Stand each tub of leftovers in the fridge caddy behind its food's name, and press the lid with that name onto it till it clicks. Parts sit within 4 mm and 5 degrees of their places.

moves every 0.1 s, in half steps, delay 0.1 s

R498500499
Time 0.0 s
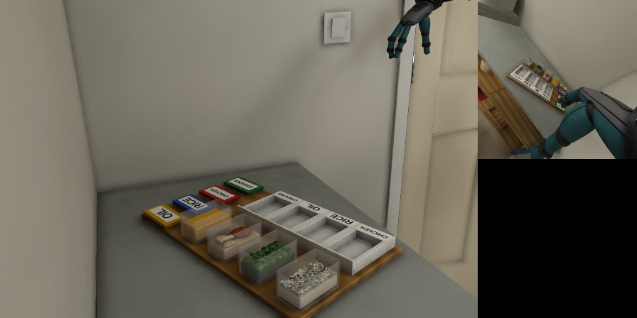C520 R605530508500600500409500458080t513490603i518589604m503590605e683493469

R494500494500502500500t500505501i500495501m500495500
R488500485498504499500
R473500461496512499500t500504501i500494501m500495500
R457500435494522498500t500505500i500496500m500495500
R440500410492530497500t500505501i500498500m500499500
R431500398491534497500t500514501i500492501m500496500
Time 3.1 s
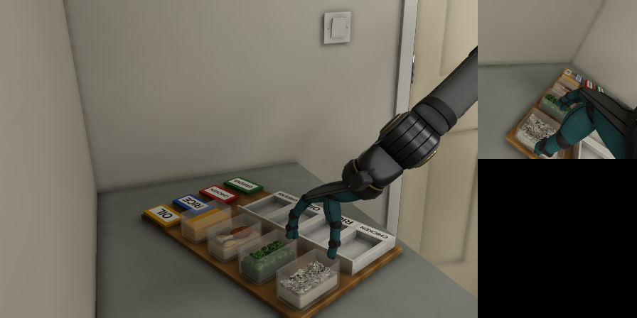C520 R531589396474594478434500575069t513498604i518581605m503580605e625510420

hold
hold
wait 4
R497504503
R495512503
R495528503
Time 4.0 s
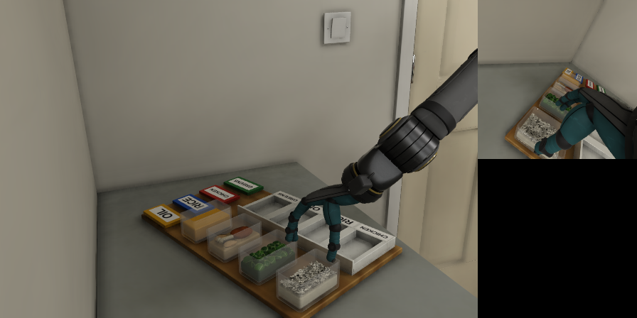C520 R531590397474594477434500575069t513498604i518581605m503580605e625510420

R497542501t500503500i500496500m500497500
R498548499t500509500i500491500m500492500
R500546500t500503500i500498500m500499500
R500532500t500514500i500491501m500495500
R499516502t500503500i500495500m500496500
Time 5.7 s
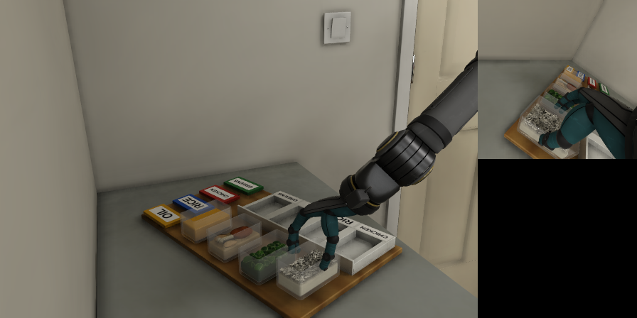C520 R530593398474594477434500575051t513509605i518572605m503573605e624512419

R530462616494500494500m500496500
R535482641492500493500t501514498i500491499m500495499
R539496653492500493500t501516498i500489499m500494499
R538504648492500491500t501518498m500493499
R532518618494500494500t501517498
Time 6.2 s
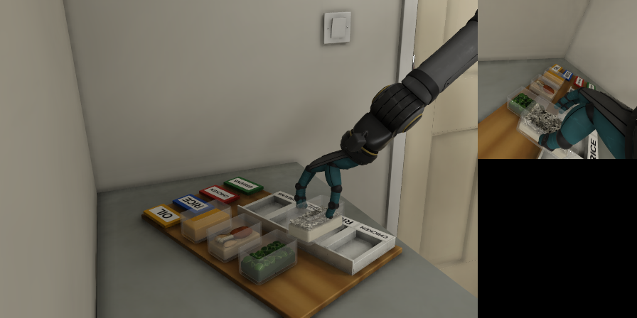C520 R537585422478594472434507575051t513508604i518572605m503572605e632499433

R522534584496500494500m500494499
R512542544t501516498
R504542518t501515498i500491499
R501530504i500491500
hold
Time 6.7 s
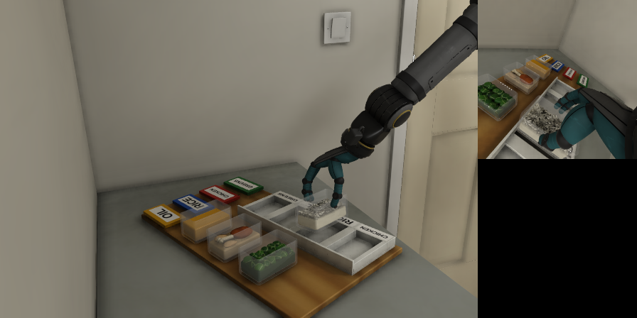C520 R542592440482593469434512575051t513508604i518572605m503572605e632498439

R500504500
R500500500t500514499m501495500
hold
Rm500495499
Rt501516499m500494499
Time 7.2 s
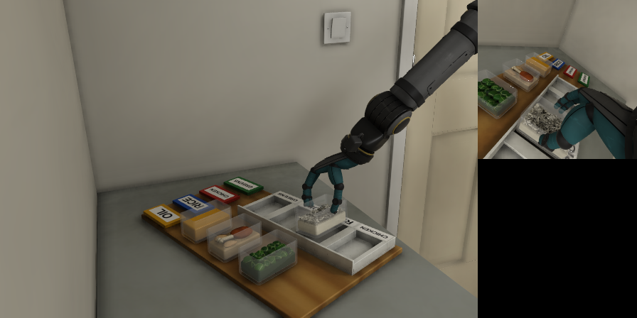C520 R542594440482593469435512575051t512508604i518572606m504573606e631499438

Rt502517498i499489499
R495500496t502518498
R492500493502500501500m500493499
R494504494
R497508497
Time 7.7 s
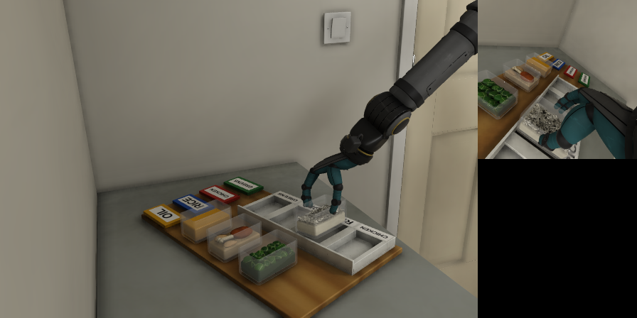C520 R541594439482593470434511575051t512509605i517572605m504572605e630499438

R499510504
R496508505
R497506503502500501500
R499506502503500503500
R503512497508500507500
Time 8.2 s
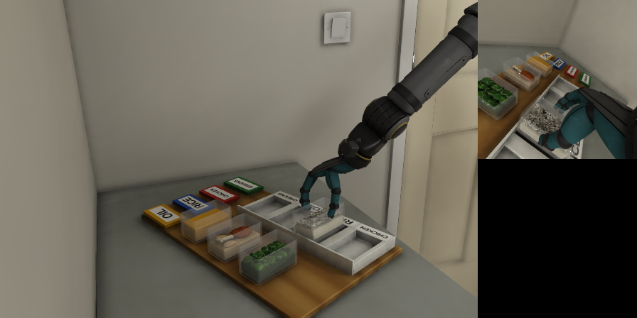C520 R541596439481594470435511575051t513508605i517572605m503572605e629500437

R506516496511500510500t501513499i500492500m500496500
R506518494511500510500t500505500i500497500m500499500
R504512493509500510500t500499500i500501500m500501500
Rt500499500i500501500m500501500
Rt500498500i500502500m500502500
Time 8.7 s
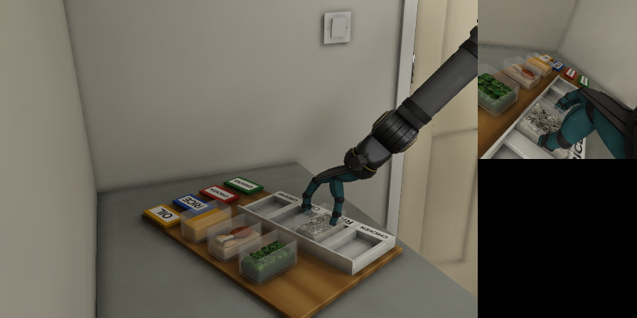C520 R542599438476594477434501575053t513507605i517573605m503573605e630503426

Rt500498500i500502500m500502500
Rt500497500i500503500m500503500
Ri500501500m500501500
Rt500498500i500501500
hold
R500494500
R500484500
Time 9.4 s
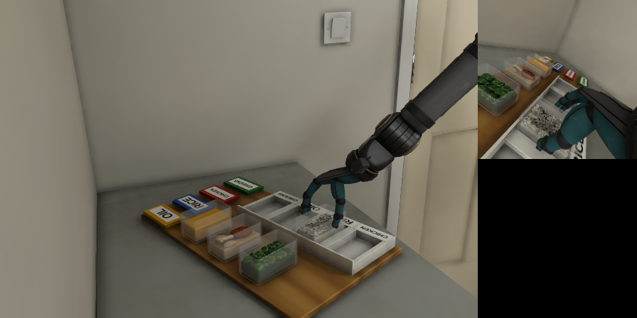C520 R542599438474594478434500575060t512503605i517576605m503576605e630503424

R495464496
R485444489
R462442468t500495500i500504500m500505500
R429460440
R404480417e441546499
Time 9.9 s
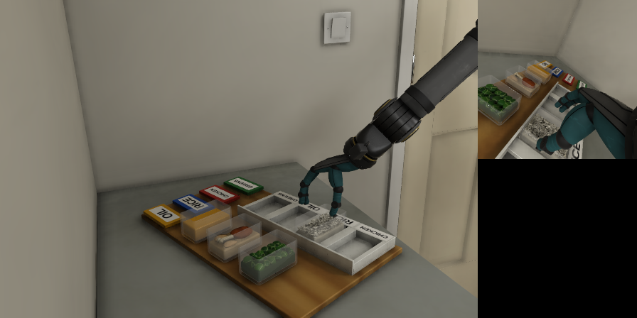C520 R539591436474594478434500575063t512502605i517577605m503577606e632500429

R389494403
R399498411i500501500
R423502429
R450506455497500501500
R475510479
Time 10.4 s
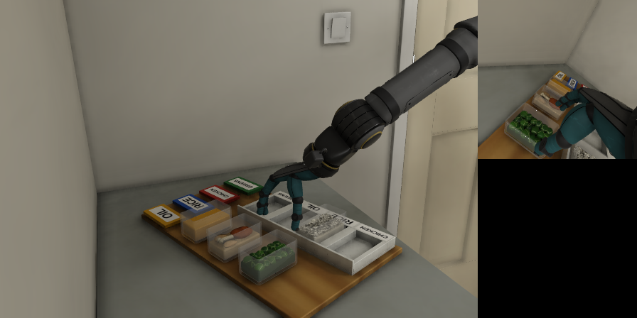C520 R518589417475594478434500575070t512498605i518581605m503581605e618513427

R490512492
hold
hold
hold
R501500503
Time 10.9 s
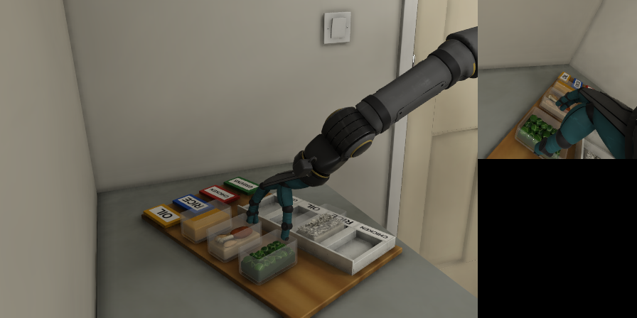C520 R515591415475594477434500575070t512498605i518581605m503581605e616517426

hold
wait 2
R499504502
R499512502
R499528502
R500542500t500502500i500498500m500498500
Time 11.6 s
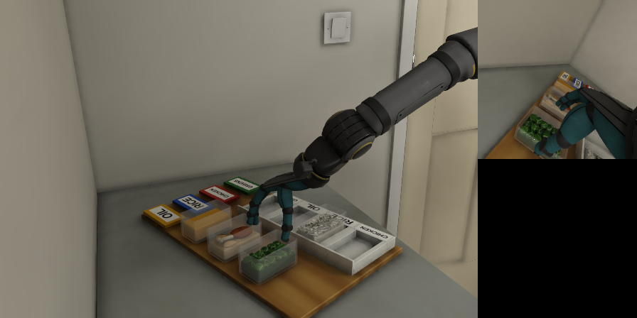C520 R515592415475594477434500575070t512498605i518581605m503581605e616517426

R500548500t500507500i500492500m500492500
R500544500t500511500i500489500m500489500
R500528500t500507500i500496500m500498499
Rt500499500i500501500m500500499
R500504500t500507500i500495500m500496500
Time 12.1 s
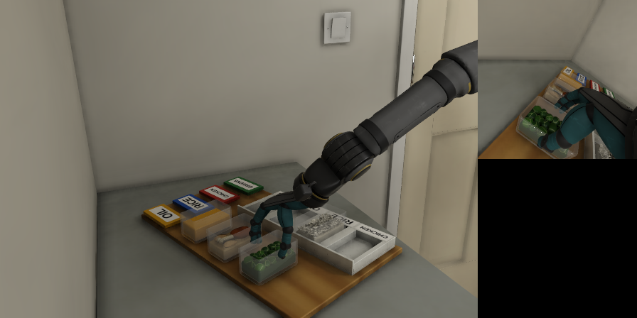C520 R515601415475594477434500575055t513506605i518573606m503574605e614522424

Rt501520498i500486499m500491499
R499500502t502532494i500478497m500488499
Rm500489498
Rm500488498
R500498500t502525496i499483498m500490499
R500490500t501522496i499485498m500491499
R500474500t501520497i499487499m500492499
R499444502t501518498i500488499m501493499
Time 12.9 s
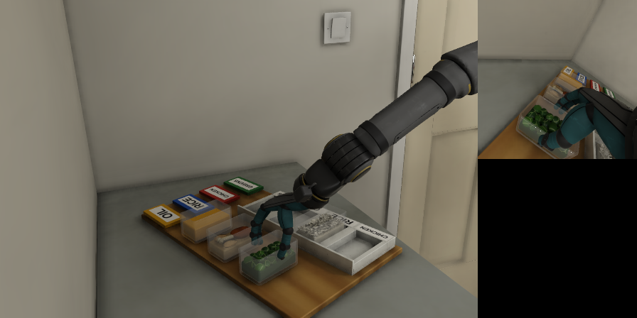C520 R515601415475594477434500575050t513508605i518571605m503571605e614522424

R500420506t501517498i500489499
R501418522t501515498i500490499m500494499
R501430547m500494499
R501456589497500497500t501514499i500491499
R502478625494500494500m500495499
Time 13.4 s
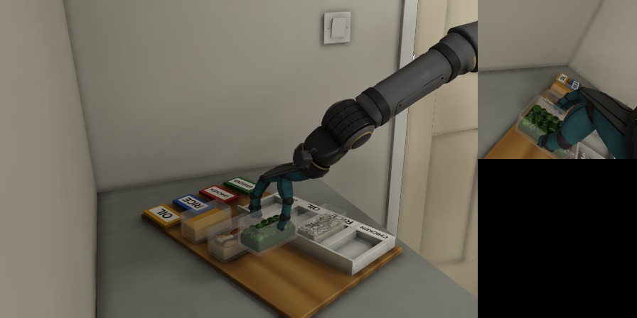C520 R515587418475594477434500575051t513507604i518570605m503571605e617515428

R502494651494500494500i500492499
R502498661494500494500t501514499
R504504662494500494500e497492596
R504508656494500494500
R502524630493500496500
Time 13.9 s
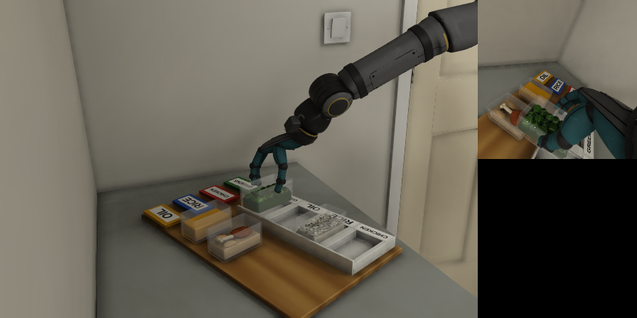C520 R516584450479594473434507575051t513507604i518570605m503571605e617510445

R501540596
R501546553
R501542523
R501526504
R500512500
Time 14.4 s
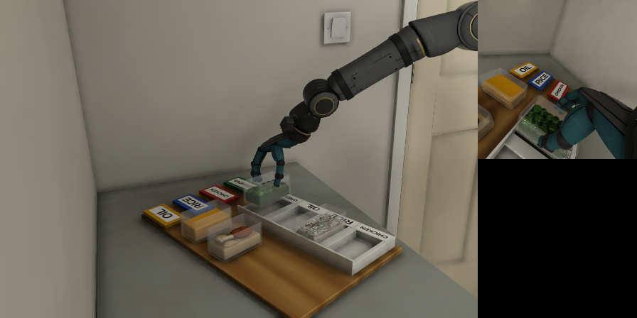C520 R516592469481593470434511575051t513507604i518570605m503571605e615513457

hold
R500500500
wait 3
R501498498
hold
R501498498
R501498498
hold
hold
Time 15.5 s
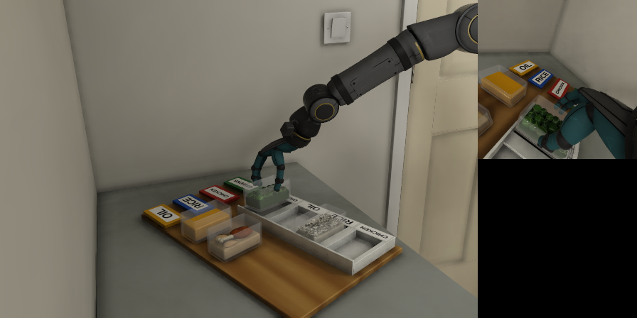C520 R516594469481593470434510575051t513507604i518570605m503571605e615514457

hold
R497498497501500496500
R493500496502500494500
R493504496
R496508499
R499508502501500498500
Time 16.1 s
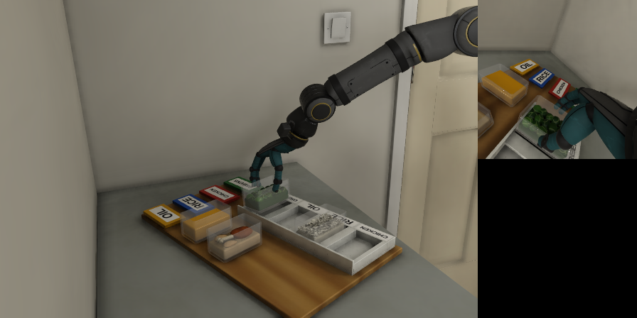C520 R515595468483594471435511575051t513507604i518570605m503571605e614515456

R499506504
R499504504502500501500
R499506502503500503500
R503512497508500507500
R504516495511500510500t501510500i499494500m500496500
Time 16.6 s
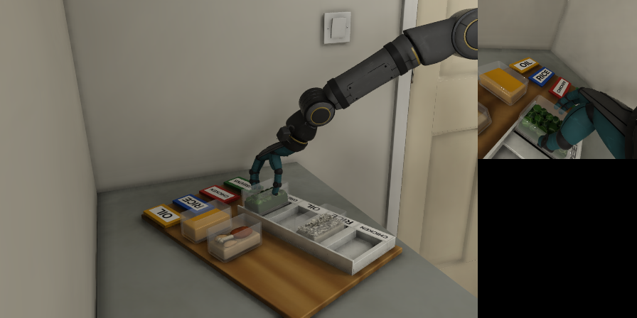C520 R515597469483595472435510575051t513507604i518570605m503571605e613516456

R507516492511500510500t500503500i500498500m500499500
R506512494508500509500t500499500i500501500m500501500
Rt500499500m500501500
R501502498t500499500i500502500m500502500
Rt500498500i500503500m500503500
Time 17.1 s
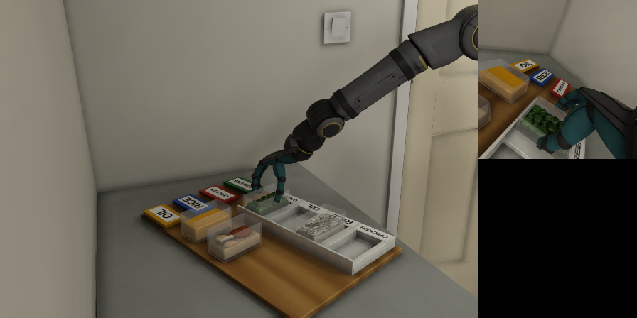C520 R516599468477595478434501575055t513504604i518572605m503572605e613515450

Rt500496500i500504500m500504500
Rt500497500i500504500
R500498500t500499500i500502500
R500488500
R500474500t500501500
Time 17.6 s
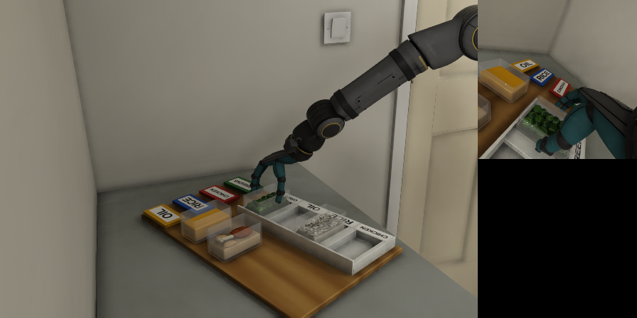C520 R516599468477595478434501575062t513502604i518576605m503576605e613515449

R498454493
R493440483t500498500i500503500m500503500
R475448449t500496500i500504500m500504500
R458468412501498503500
R444488380
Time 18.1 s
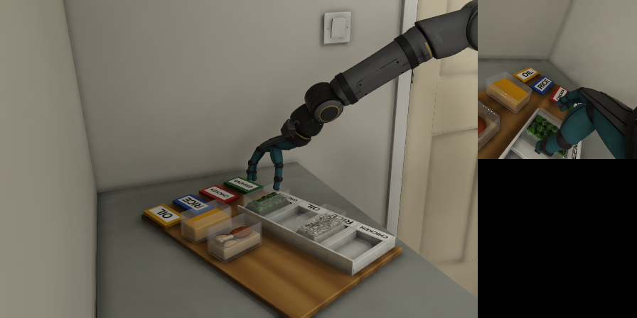C520 R514589462477595478434501575067t512499604i518579605m503579605e615512449

R438496365
R440500372499500502500
R449500388499500504500
R466504425
R482508460
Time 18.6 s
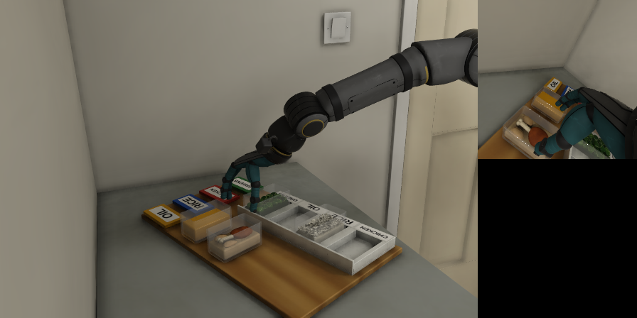C520 R501589436475594478434500575069t512498604i518580605m503580605e608525437

R492510487
R496508499
R500506500
hold
hold
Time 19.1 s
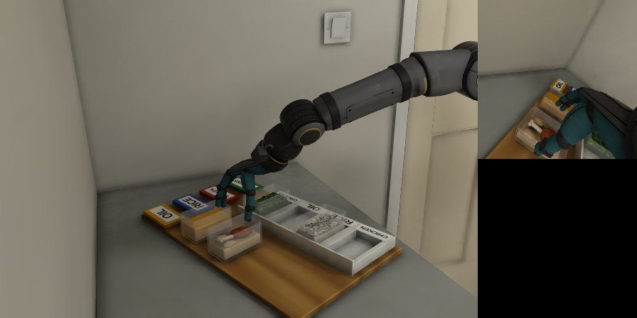C520 R499591432475594478434500575069t512498604i518580605m503580605e606530435

hold
R499504502498500499500
R501512503
R501528503
R499542502t500503500i500496500m500497500
R499546502t500509500i500491500m500492500
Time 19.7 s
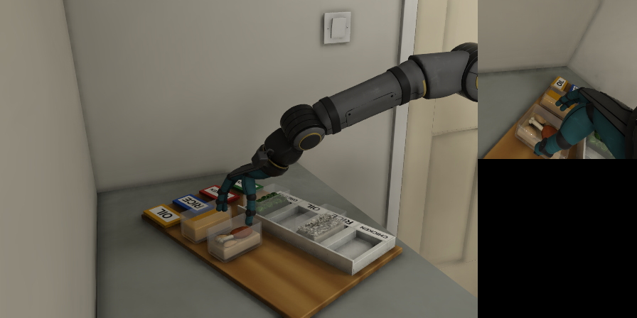C520 R499594433475594477434500575069t512498604i518580605m503580605e606531435

R500544500t500503500i500498500m500499500
R500528500t501514500i500492500m500495500
R500516500t500503500i500499500m500496500
Rt500504500i500500501m500495500
Rt500504500i500496500m500499500
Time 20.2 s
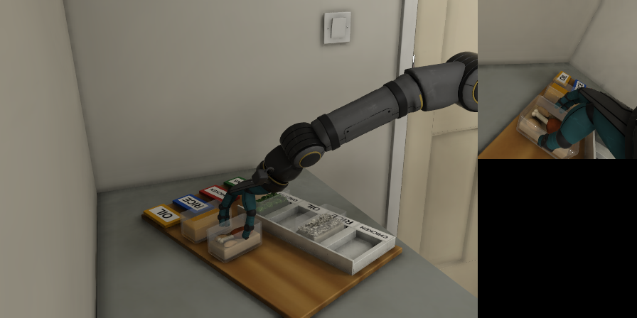C520 R499601433475594477434500575054t513507605i518573605m503573605e605535435

Rt501518498i500487499m500495499
Rt502529494i499480497m500491498
Rt502532493i499479497m500489498
R500496500t501526495i499483498m500492499
R499488502t501522497i500485499m501493500
R502474501t501518498i500488499m501495500
R506444500t501514499i500491500m500496500e511464510
R518420498t501511499i500492500m500497500
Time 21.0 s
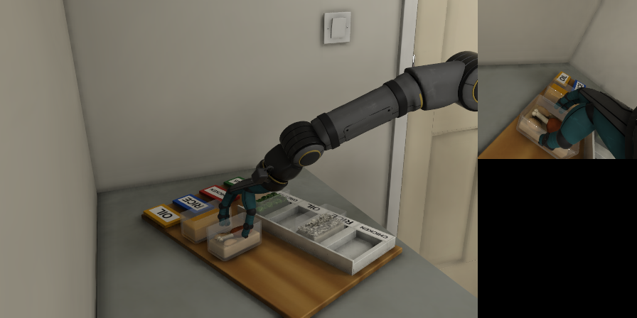C520 R499600433475594477434500575051t513509605i518572605m504573605e605534435

R546412495498500499500t501510500i500493500
R579426491495500496500t501512499i500492499m500496499
R610454487t501516498i499489499m500495499
R628478484494502494500t502521497i499486499m500493499
R636494485494502494500
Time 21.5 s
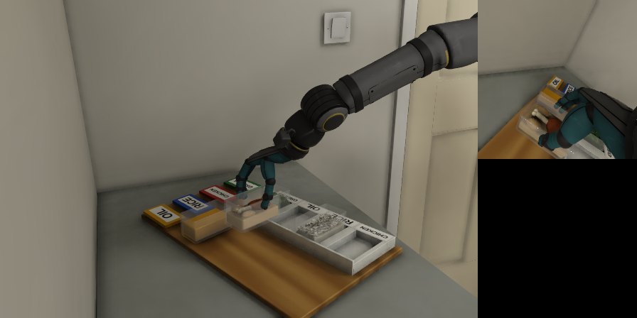C520 R511584431476594475434502575051t513508605i518572605m503573605e615514435

R639500484494502494500t502521497i500485499m500492499
R639500484494500494500t502520497i500486499
R634500484494500492500m500493499
R618504487t501519497
R597508488496500494500i499487499
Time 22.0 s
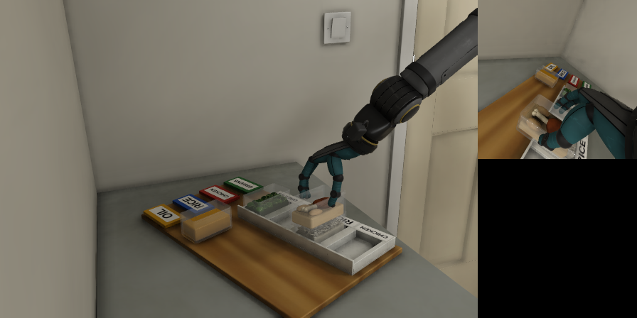C520 R542583427478593471434508575051t513509605i518572605m503572605e636496434

R562524491497500495500t501518497
R531538496
R509548499t501516498i500489499m500494499
R502546501t501515498i500490499m500495499
R499534502t501514499
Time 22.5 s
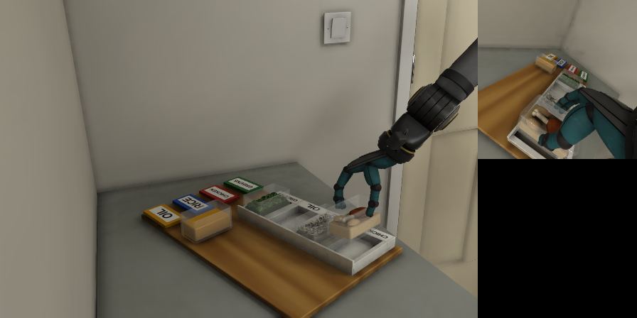C520 R555589425481593470435511575051t513508604i517572605m503572605e642494433

R499520502t501513499i500491500m501496500
Rt501512499i500492500
Rt501514499
Rt501515498i500490499m500495499
R500498500t501516498
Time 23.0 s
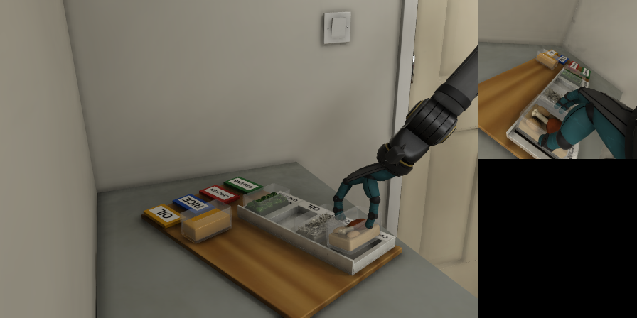C520 R555594425481593470435511575051t513508604i518572605m503572605e640495431

hold
Rt501515499
R497500497501500498500t501514499
R494502494
R493506496
R496508499503500499500
R497508503
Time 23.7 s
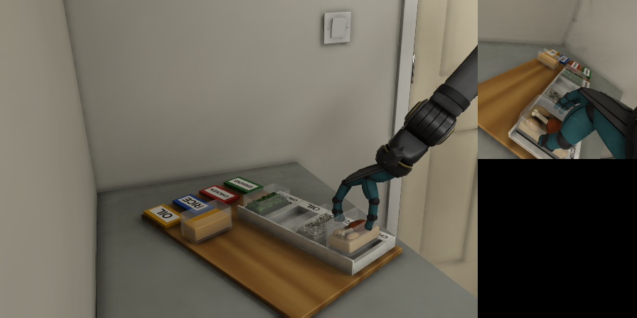C520 R554595424482594470435512575051t513508604i518571605m503572605e639496431

R496506505
R496506505501500503500
R499506502503500503500
R503512497506500506500e501506479
R506516494509500510500t501511499i500493500m500497500e503510467
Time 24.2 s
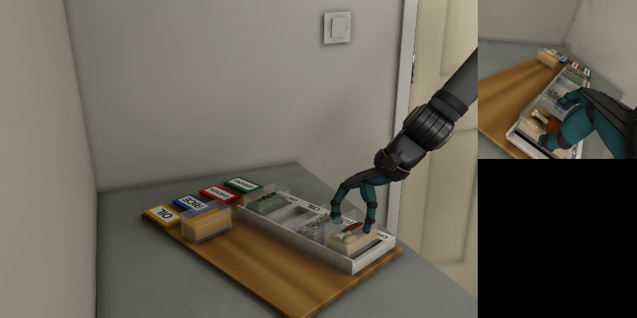C520 R554596425482594472435510575051t513508604i518571605m503572605e638497429

R506518494511500510500t500504500i500498500m500499500
R504516495510500508500t500499500i500501500m500501500
R503508497t500499500i500501500m500501500
Rt500498500i500502500m500502500
R500500500t500498500i500502500m500503500
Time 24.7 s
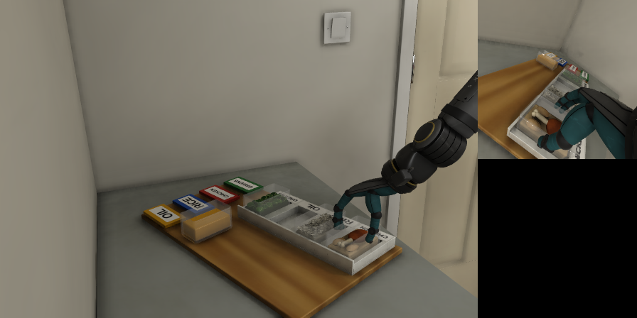C520 R555600424476595478434501575054t513506604i518573605m503573605e639499422

Rt500497500i500503500m500504500
Rt500497500m500502500
Rm500502500
hold
R499500502
R499500504
hold
Rm500502500
hold
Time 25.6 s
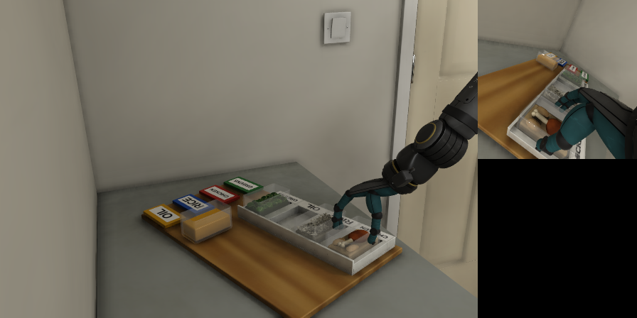C520 R555600424476595478434500575061t513502604i518576605m504576605e639499422

hold
R497490501
R497476501t500497500i500503500m499506499
R497450501t500496500i500505500m499509499
R499430502i500504500
R500434500m500501501
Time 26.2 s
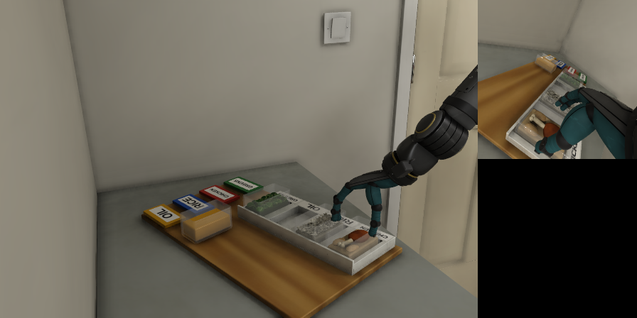C520 R555594424476595479435500576069t513499604i518580605m503582604e640497425

R500452500m501497501
R500474500
hold
hold
hold
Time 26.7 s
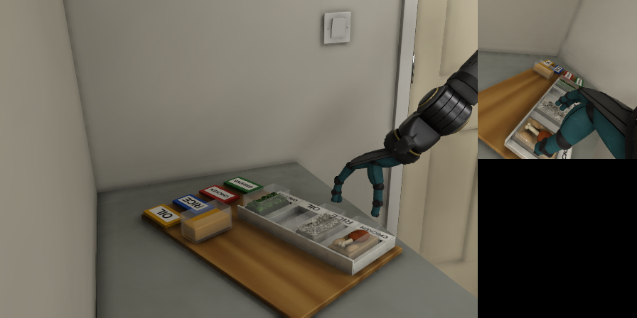C520 R555586424476595478434500576070t513498604i518581605m504581605e645493431

hold
B503494498
B507484496
B512473493
B516463490
B520454488
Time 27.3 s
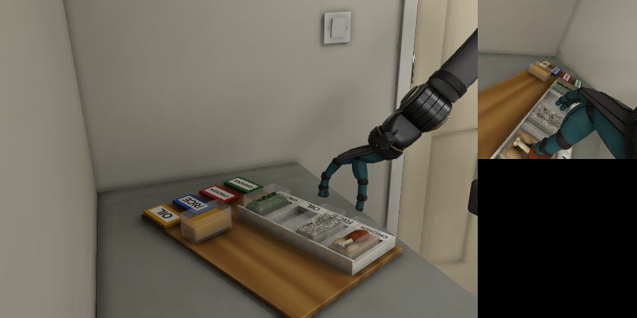C520 R548586432475595479436500577070t513498604i518581605m504581605e639493436

B523447486
B525443485
B525441485
B525442485
B524445485
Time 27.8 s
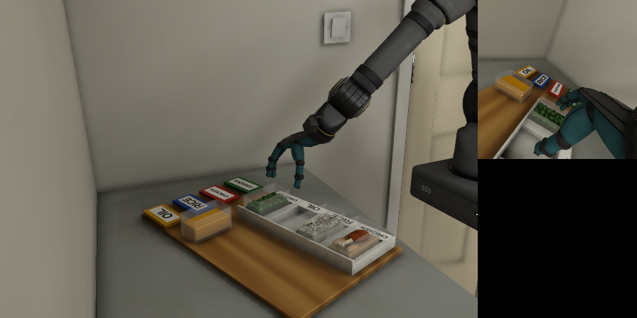C520 R523586461474595480440500580070t513498604i518581605m504581605e615493459

B522450486
B519457488
B515466491
B510476494
B505488497
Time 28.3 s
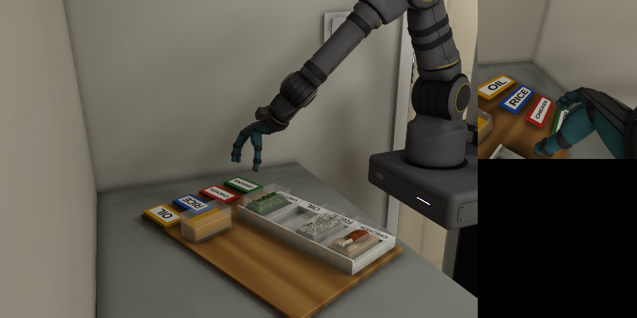C520 R504586485474595481443501582070t513498604i518581605m504581605e595493480

hold
hold
hold
hold
R493500489
